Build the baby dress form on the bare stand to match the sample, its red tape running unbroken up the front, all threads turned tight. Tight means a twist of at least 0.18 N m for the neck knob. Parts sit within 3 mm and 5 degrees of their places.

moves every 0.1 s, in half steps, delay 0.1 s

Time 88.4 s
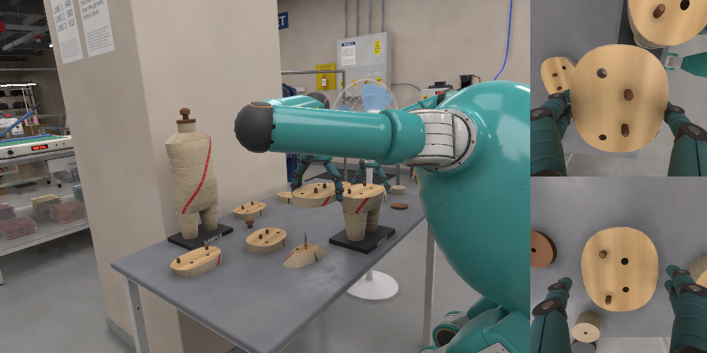C515 R601610594500600499424501565126t500425646i512574647m488574647e671528585 L532574483500600500578500437115t500565646i512434647m488434647e493520416

L611468564502510499500
L611482564501510497500
L602496559499510498500
L589512551500508500500
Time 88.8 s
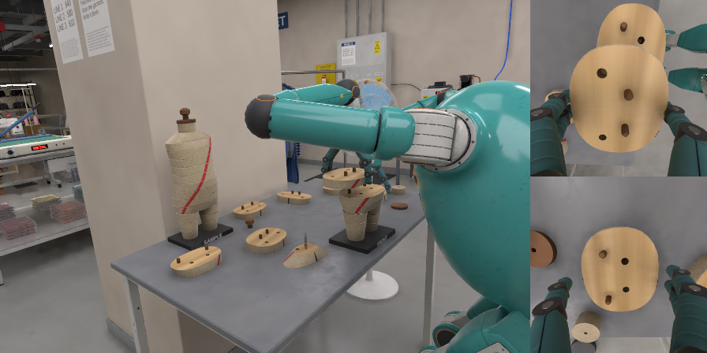C515 R601610594500600499424501565126t500425646i512574647m488574647e671527585 L556568496500600500573500432115t500565646i512434647m488434647e497518446

L558522532
L530524517502502499500t500486502i500518503e515508531
L508516505e502504506
L503506501
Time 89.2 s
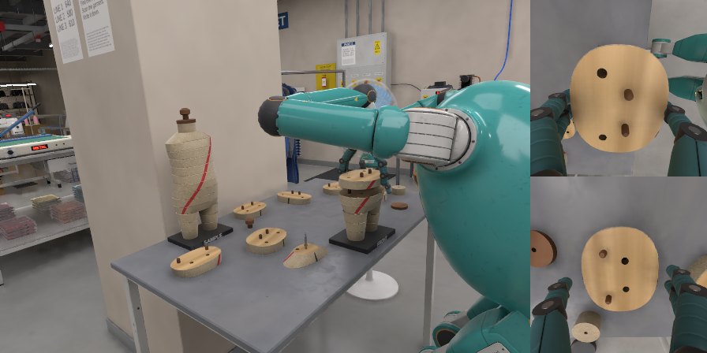C515 R601609594500600499424501565126t500425646i512574647m488574647e671527585 L567573503500600500571500430115t500566646i512434647m488434647e504519462

hold
hold
hold
L500512500
L500524500
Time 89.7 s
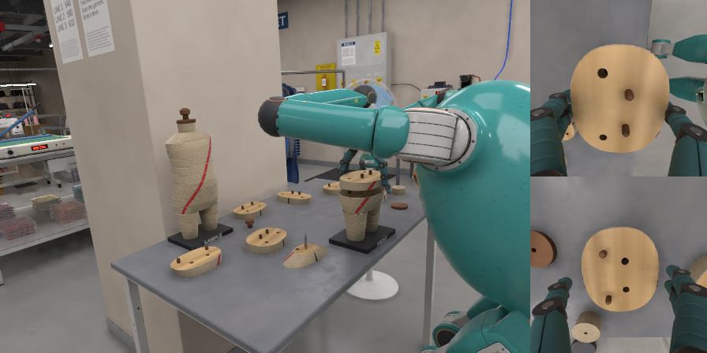C515 R601610594500600499424501565126t500425646i512574647m488574647e671527585 L567573502500600500571500430115t500566646i512435647m488434647e504520462

L502526499
L500520500
L500512500
hold
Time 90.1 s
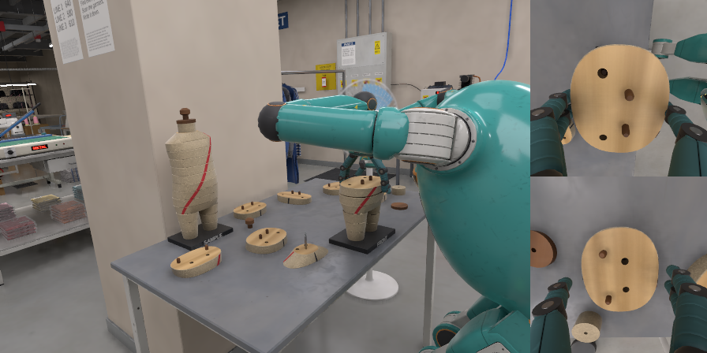C515 R601610594500600499424501565126t500425646i512574647m488574647e671527585 L567578502500600500571500430115t500566646i512435647m488434647e504523462

hold
hold
hold
R498518501500498500500t500505500i500495500m500495500 Lt500492502i500508502m500507502
R499536503 L499500498t500499500i500500501m500500501
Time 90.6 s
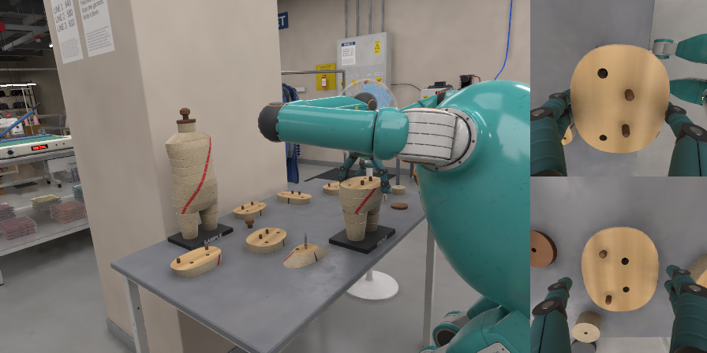C515 R601610594500600499424501565126t500425646i512574647m488574647e671527585 L567578503500600501571501430115t500566646i512435647m488434647e504523462

R499540503m500495500 L500500500500500500500t500501500i500498500m500498500
R500530500t500504500i500497500m500496500 Lt500503500i500498500m500498500
R500516500i500496500m500495500 Lt500504500i500497500m500497500
Rt500503500 L499496498t500505501i500495500m500496500
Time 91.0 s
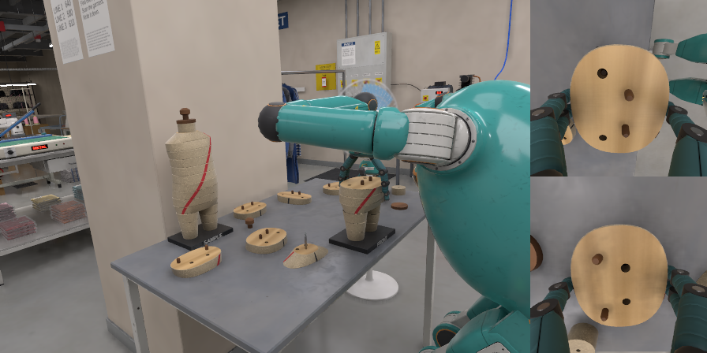C515 R601617594500600499423501564120t500430646i512568647m488568647e669530585 L567578503499600501571501430120t500569645i512432647m488432647e504523462

Rt500498500i500499500m500501500 L499480498t500506500i500495500m500496500
Rt500506502i500497501m500496501 L496464499t500504500
Rt500513503i500492502m500490502 L472450499
Rt500519503i500487503m500485503 L441448496m500499499
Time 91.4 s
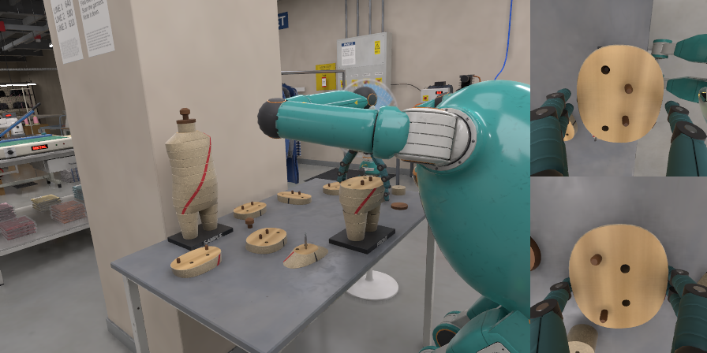C515 R601617594500600499423501564117t500432646i512566647m488566647e669530585 L566573502500600501571501430126t500575645i512426647m488427647e504521462

Ri500486503 L406462494
R500496500t500518502i500485502m500484502 L382484492499498498500e463496405
R499480496502496499500 L370508494499494498500e467510403
R495458487502488499500 L372528498498492501500
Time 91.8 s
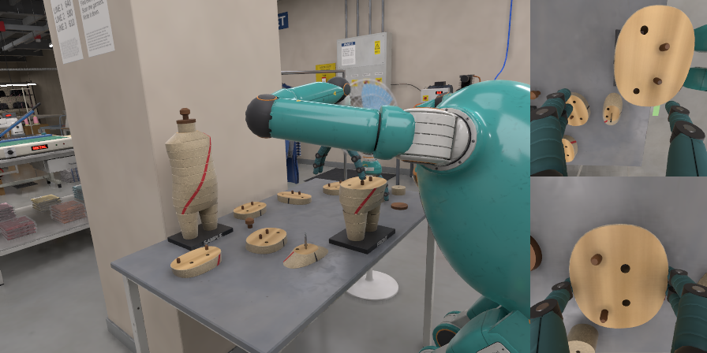C515 R601617594500600499423501564114t500433646i512564647m488564647e669530585 L545566501501600501572500430126t500576645i512426647m488426646e498518446

R485432465500464500500i500488502m500486502 L377548502499490503500
R477414438500436500500 L386564508501488502500
R469410414500414500500 L389576511501484502500
R464416402500402500500e471470502 L394582513500484500500
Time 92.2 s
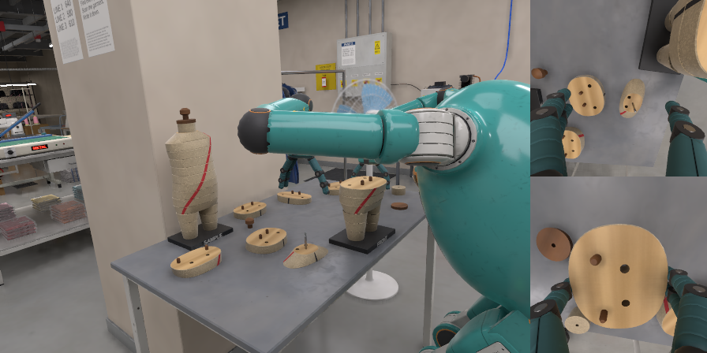C515 R598604587500600500409500542114t500433646i512564647m488564647e670525585 L522576502501600500576500435126t500576645i512426647m488426646e494524432

R462420397499396498500e456472503 L399586515500484500500
R462422395499394498500e446474503 L406590515501484502500
R464424394497392499500 L422592514501486502500
R464424394497392499500 L442588510501488502500
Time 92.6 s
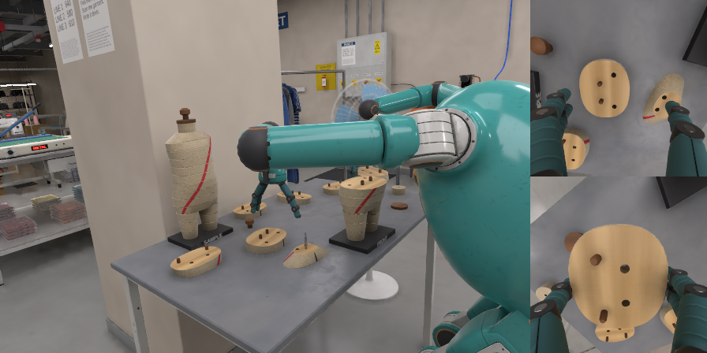C515 R589585563500600500409500459114t500433646i512564647m488564647e662520585 L498597504501600499584499446126t500576645i512426647m488426646e493533430

R461426393500392500500 L469570507
R460430391500394500500 L491546503
R458440385499394498500e394478477 L501522502
R459452381499394498500e383476466 L503508501
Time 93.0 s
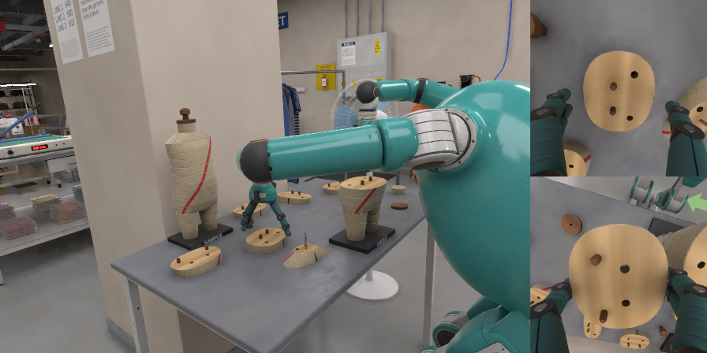C515 R581569539500600500466500406114t500433646i512564647m488564647e644515584 L492610505501600499586499449126t500576645i512426647m488426646e493540431

R456464378500394500500e380484456 Le499494498
R456474378498396501500e380492446
R460488385498402501500
R466504400498416501500
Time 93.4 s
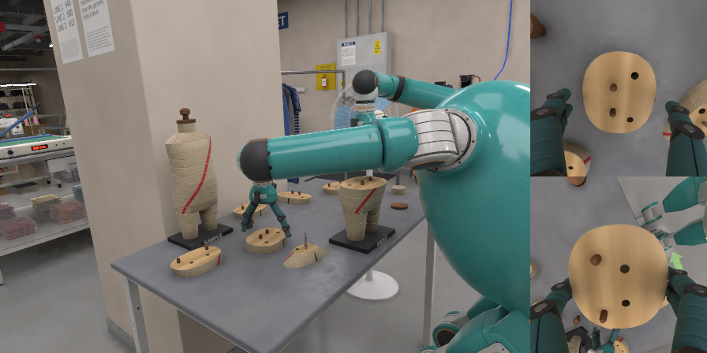C515 R572562513501600500543500409114t500433646i512564647m488564647e618512575 L492610505500600499586500449126t500576645i512426647m488426646e493539431

R476518434500446500500
R489526470500474500500
R497520492
R500506500498498501500
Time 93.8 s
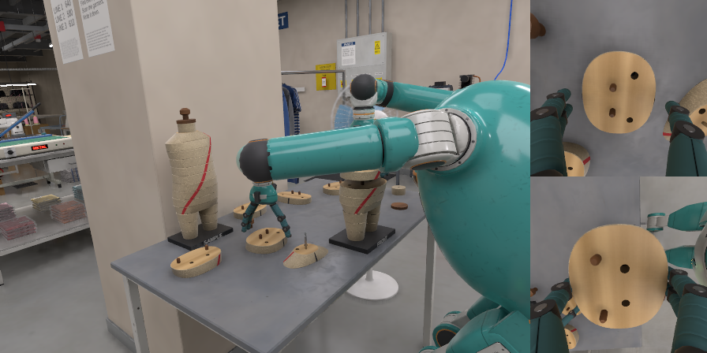C515 R568566502501600501571500429114t500433646i512564647m488564647e604515566 L492610505500600499586500449126t500576645i512426647m488426646e493539431

hold
hold
hold
R500514500
R500526500
